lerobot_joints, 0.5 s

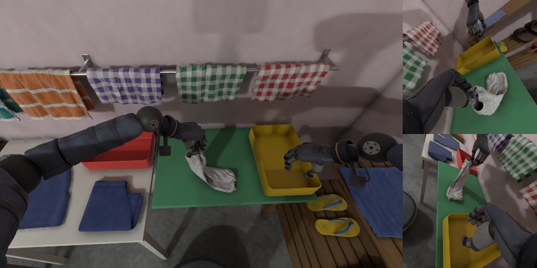R joints 52 82 -77 111 102 -39 -43, 427 -323 982, 0 0 -100, 53 84 0, 37, tips 15 21 124, 21 74 125, 4 73 125, -13 74 122, -28 76 109. L joints 57 35 -73 99 76 -48 -18, 504 15 994, 3 -12 -99, -29 95 -12, 0, tips 19 -48 122, 18 -61 127, 4 -50 124, -13 -49 121, -27 -50 109. Torso joints 828. Base. Head 0 50. Camera 127 0 1535, 64 0 -77, 0 -100 0
{"right_j1.pos": 52.3, "right_j2.pos": 81.9, "right_j3.pos": -76.6, "right_j4.pos": 110.6, "right_j5.pos": 101.9, "right_j6.pos": -38.7, "right_j7.pos": -42.9, "right_grip.pos": 39, "right_thumb_x.pos": 14.5, "right_thumb_y.pos": 20.8, "right_thumb_z.pos": 124.4, "right_index_x.pos": 21.0, "right_index_y.pos": 73.5, "right_index_z.pos": 125.2, "right_middle_x.pos": 3.7, "right_middle_y.pos": 73.0, "right_middle_z.pos": 125.1, "right_ring_x.pos": -12.9, "right_ring_y.pos": 74.3, "right_ring_z.pos": 121.7, "right_little_x.pos": -27.8, "right_little_y.pos": 75.8, "right_little_z.pos": 109.1, "left_j1.pos": 56.5, "left_j2.pos": 35.2, "left_j3.pos": -72.5, "left_j4.pos": 99.0, "left_j5.pos": 75.8, "left_j6.pos": -48.4, "left_j7.pos": -18.3, "left_grip.pos": 0, "left_thumb_x.pos": 18.9, "left_thumb_y.pos": -48.3, "left_thumb_z.pos": 121.6, "left_index_x.pos": 17.9, "left_index_y.pos": -61.1, "left_index_z.pos": 127.1, "left_middle_x.pos": 4.2, "left_middle_y.pos": -49.8, "left_middle_z.pos": 123.5, "left_ring_x.pos": -12.5, "left_ring_y.pos": -48.5, "left_ring_z.pos": 121.4, "left_little_x.pos": -27.1, "left_little_y.pos": -50.4, "left_little_z.pos": 109.4, "t1.pos": 827.6, "forward.pos": 0.0, "left.pos": 0.0, "turn_left.pos": 0.0, "pan.pos": 0.0, "tilt.pos": 50.1}

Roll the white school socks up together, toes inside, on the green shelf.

{"right_j1.pos": 52.3, "right_j2.pos": 81.9, "right_j3.pos": -76.6, "right_j4.pos": 110.6, "right_j5.pos": 101.8, "right_j6.pos": -38.7, "right_j7.pos": -42.9, "right_grip.pos": 39, "right_thumb_x.pos": 14.7, "right_thumb_y.pos": 20.6, "right_thumb_z.pos": 124.4, "right_index_x.pos": 20.9, "right_index_y.pos": 73.6, "right_index_z.pos": 125.2, "right_middle_x.pos": 3.7, "right_middle_y.pos": 73.1, "right_middle_z.pos": 125.0, "right_ring_x.pos": -12.9, "right_ring_y.pos": 74.3, "right_ring_z.pos": 121.7, "right_little_x.pos": -27.7, "right_little_y.pos": 75.9, "right_little_z.pos": 109.1, "left_j1.pos": 52.1, "left_j2.pos": 39.4, "left_j3.pos": -71.7, "left_j4.pos": 96.8, "left_j5.pos": 80.0, "left_j6.pos": -44.2, "left_j7.pos": -27.5, "left_grip.pos": 0, "left_thumb_x.pos": 20.0, "left_thumb_y.pos": -74.3, "left_thumb_z.pos": 106.4, "left_index_x.pos": 19.8, "left_index_y.pos": -34.8, "left_index_z.pos": 116.0, "left_middle_x.pos": 4.8, "left_middle_y.pos": -44.9, "left_middle_z.pos": 120.7, "left_ring_x.pos": -12.5, "left_ring_y.pos": -48.9, "left_ring_z.pos": 121.4, "left_little_x.pos": -27.0, "left_little_y.pos": -50.3, "left_little_z.pos": 109.4, "t1.pos": 827.6, "forward.pos": -0.1, "left.pos": 0.0, "turn_left.pos": 0.0, "pan.pos": 0.1, "tilt.pos": 50.1}
